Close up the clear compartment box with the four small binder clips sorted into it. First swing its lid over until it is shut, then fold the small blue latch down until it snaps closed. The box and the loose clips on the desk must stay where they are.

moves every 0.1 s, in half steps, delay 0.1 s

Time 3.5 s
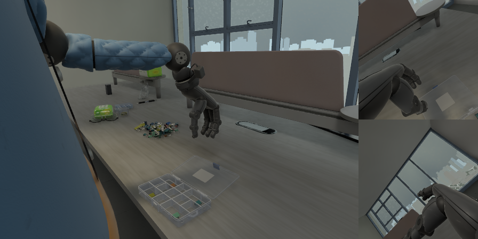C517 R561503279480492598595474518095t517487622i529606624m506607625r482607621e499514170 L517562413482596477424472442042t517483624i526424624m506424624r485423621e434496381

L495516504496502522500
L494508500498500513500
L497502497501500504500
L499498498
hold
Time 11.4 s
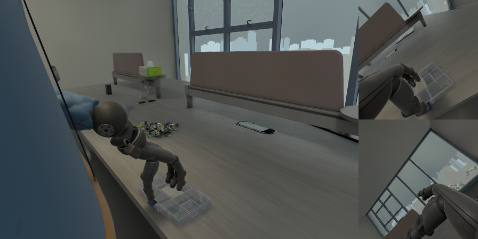C517 R561503279480492598595474518095t517487622i529606624m506607625r482607621e499514170 L490583377498600499420498440058t517489624i527411624m506418623r484417621e400503350

L495518497512500484500i500500501
L492522494516498478500i499507501
L489524494516498478500t500499500i499509501
L489526494513500481500t501495500i500505501m500499502r500502500
L492526494511500485500t501493500i500503501m500503502
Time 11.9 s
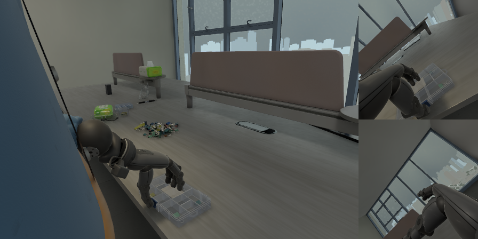C517 R561503279480492598595474518095t517487622i529606624m506607625r482607621e499514170 L489585377515598512422519441062t516491624i527411624m506413623r484416621e398507334

L493522495505500493500r500502500
hold
L499518498
hold
Lt501494500
Lt501491500
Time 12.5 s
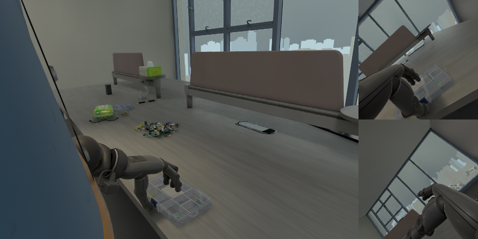C517 R561503279480492598595474518095t517487622i529606624m506607625r482607621e499514170 L489586377524595518424530443060t517489624i527412625m506412624r484418621e400508325

hold
hold
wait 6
Lt502487500
Lt502486500
hold
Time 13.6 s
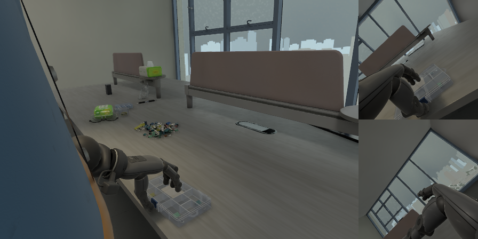C517 R561503279480492598595474518095t517487622i529606624m506607625r482607621e499514170 L489586377524595518424530443060t517488624i527412625m506411624r484418621e400509325

L500518500
hold
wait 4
Lt503482499
Lt503481499
hold
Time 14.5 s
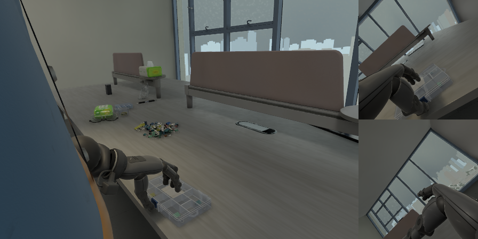C517 R560503278480492598595474518095t517487622i529606624m506607625r482607621e499514170 L488586377524595518424530443058t517486624i527412625m506410624r484418621e399508325

hold
hold
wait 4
L500512500t501492499i500502500m500504500
L499506498t500501500i500501500m500501500
L497498497i500499500m500499500r500499500
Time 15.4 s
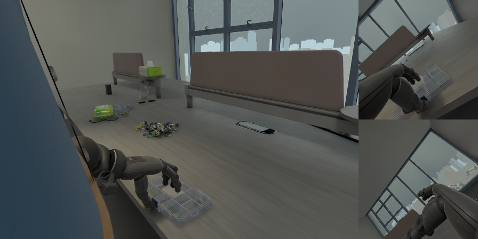C517 R561503279480492598595474518095t517487622i529606624m506607625r482607621e499514170 L488586376524596518424530443056t517482625i527411625m506408624r484418621e399508325

L495488497t500502500i500498500m500499500r500498500
L491474492t500503500i500497500m500498500r500497500
L486464491500500500500t500509499i501494500m500495500r499494500
L481460490506502492500t500518499i501489500m500490501r499489500
L475462490511504485500t500521499i501488499m500487501r499487500
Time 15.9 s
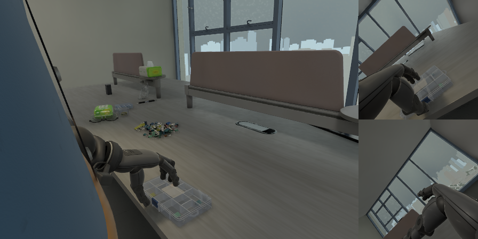C517 R561503279480492598595474518095t517487622i529606624m506607625r482607621e499514170 L486581375523596517423529443067t517489625i528405625m506404624r484413621e395505325

L472462490514504480500t500520497i501492498r499486500
L471458491516504475500t500513498i500496499r499487500
L468456491516504475500
L468458491517504477500
L469462492516504478500
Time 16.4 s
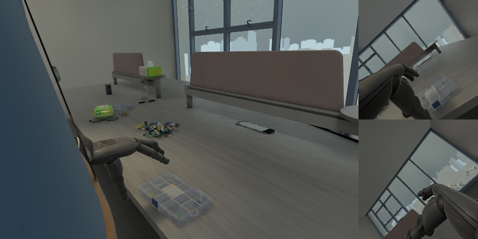C517 R561503279480492598595474518095t517487622i529606624m506607625r482607621e499514170 L479569373542586529429551451096t517513622i529394623m506393625r482393621e391500310

L472464493514504480500
L476470494511504482500e496488477
L483478496508502488500e496492490
L490488498505500493500e496496495
Le499500498
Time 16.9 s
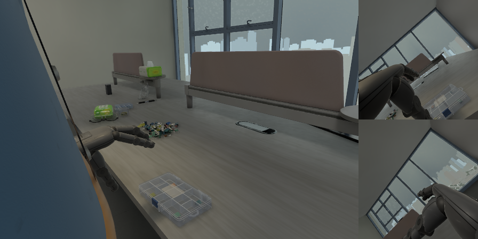C517 R561503279480492598595474518095t517487622i529606624m506607625r482607621e499514170 L473561372556575536437566459096t517513622i529394623m506393625r482393621e390497301

hold
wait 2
L500500500
L503500500
hold
hold
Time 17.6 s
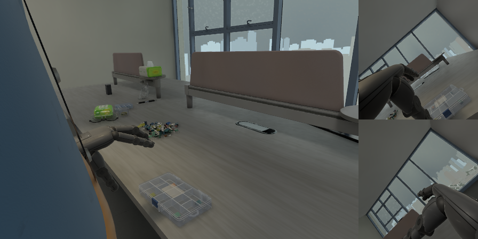C517 R561503279480492598595474518095t517487622i529606624m506607625r482607621e499514170 L474561372556574536438567460096t517513622i529394623m506393625r482393621e390497301

hold
hold
hold
hold
hold
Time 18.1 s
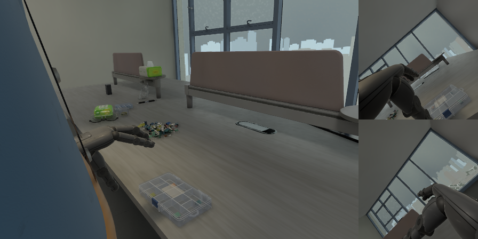C517 R561503279480492598595474518095t517487622i529606624m506607625r482607621e499514170 L474561372556574536437567460096t517513622i529394623m506393625r482393621e390497301

hold
hold
hold
hold
hold
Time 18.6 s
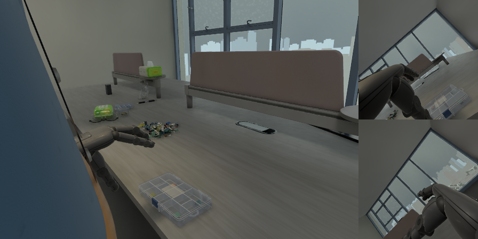C517 R561503279480492598595474518095t517487622i529606624m506607625r482607621e499514170 L474561372556574536437567460096t517513622i529394623m506393625r482393621e390497301

done
